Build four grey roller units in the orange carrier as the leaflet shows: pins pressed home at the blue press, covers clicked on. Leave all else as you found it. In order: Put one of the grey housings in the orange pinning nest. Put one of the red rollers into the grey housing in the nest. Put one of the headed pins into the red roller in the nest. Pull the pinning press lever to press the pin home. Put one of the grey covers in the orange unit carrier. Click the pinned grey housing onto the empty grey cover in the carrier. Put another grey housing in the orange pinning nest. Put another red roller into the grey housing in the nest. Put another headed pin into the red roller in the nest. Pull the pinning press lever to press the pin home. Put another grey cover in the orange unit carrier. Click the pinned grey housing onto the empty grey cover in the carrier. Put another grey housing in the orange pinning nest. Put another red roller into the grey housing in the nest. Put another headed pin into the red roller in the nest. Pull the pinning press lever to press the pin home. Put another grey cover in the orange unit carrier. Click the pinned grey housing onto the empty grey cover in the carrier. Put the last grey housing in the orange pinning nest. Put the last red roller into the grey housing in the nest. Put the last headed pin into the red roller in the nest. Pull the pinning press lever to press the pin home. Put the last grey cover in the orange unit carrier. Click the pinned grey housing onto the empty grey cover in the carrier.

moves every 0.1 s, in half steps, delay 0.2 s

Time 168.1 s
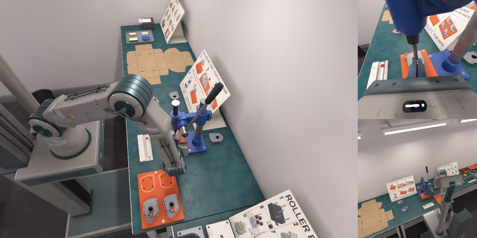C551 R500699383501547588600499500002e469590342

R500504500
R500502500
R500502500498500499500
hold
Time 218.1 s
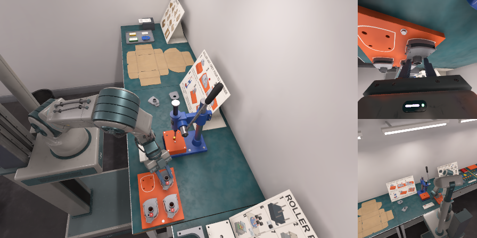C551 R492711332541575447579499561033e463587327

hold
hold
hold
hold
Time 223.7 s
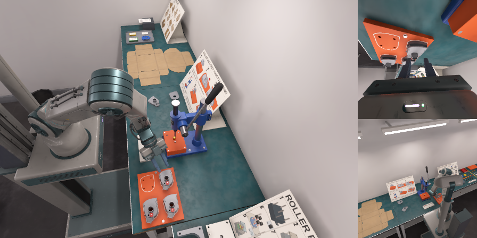C551 R485702346541576449579499561033e460579337

R463476623503496503500e509496580
R465480624503496503500e510504583
R465484624502494501500e511512585
R467490624502494501500e512520588
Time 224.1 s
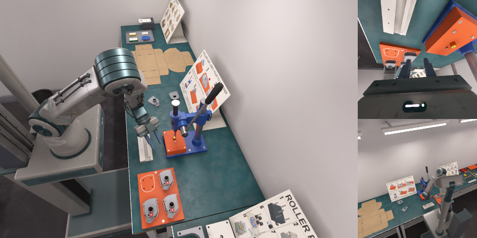C551 R477695372541577452578498563033e462576353

R466496626501494503500e511526591
R468498627499492502500e508530595
R468502627499492502503e503536595
R469506625499492502500e499540594
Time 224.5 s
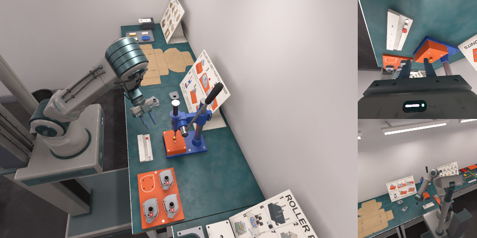C551 R469693399542578454575498566033e464580372

R471508626499490502500e492542595
R470510627499490502500e486544595
R472512628499492502500e480546595
R474516627497492501500e476552593
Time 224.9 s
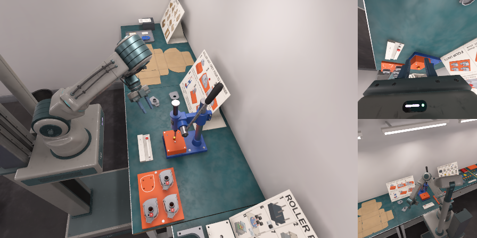C551 R463693423544579456571500570036e463588393

R479520625498494499500e470558591
R488528619499496497500e466562586
R498534608500498496500e465566579
R516546583498502495500
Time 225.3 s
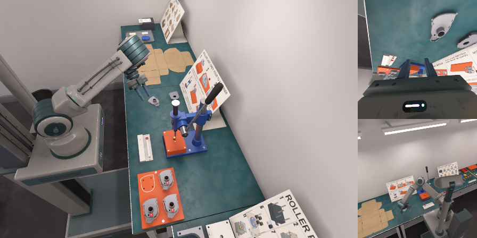C551 R457696451545578457567502574036e458600414

R531552554498506493500
R535546520
R530532494501502496500
R518516487
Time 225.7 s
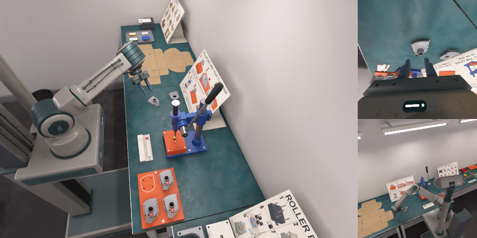C551 R458706473547576455568501573036e451614428

R507506494
hold
hold
hold
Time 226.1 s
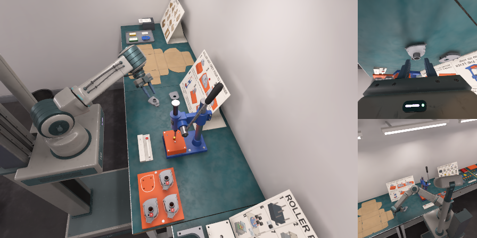C551 R462711472548575455569500572036e452617428

hold
R514514486500500500497
R526530471502500501495
R529534468
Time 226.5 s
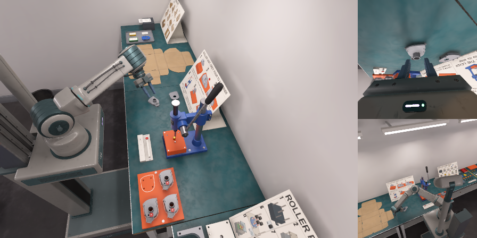C551 R462711472548575455569500572036e452617428

R522526476
R510514489
R503504497
hold
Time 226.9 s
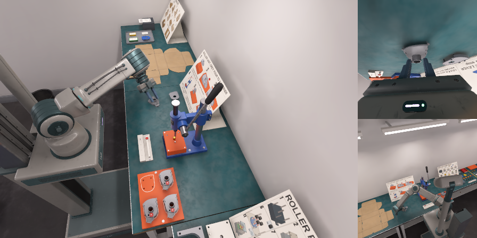C551 R467716467548576455569499572031e456619425

R501500498500500500468
hold
hold
hold
